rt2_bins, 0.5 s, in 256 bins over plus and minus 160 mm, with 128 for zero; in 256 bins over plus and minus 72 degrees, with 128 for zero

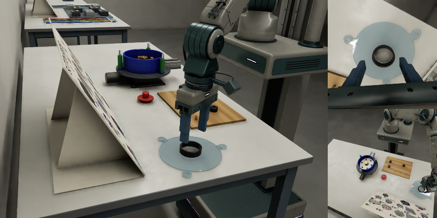R 548 407 63, 0 -1 -100, 89 46 0, 68. Base. Camera 897 981 431, -38 -82 -42, -91 40 4

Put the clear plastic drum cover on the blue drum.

0 130 127 111 128 128 128 97 128 128 128
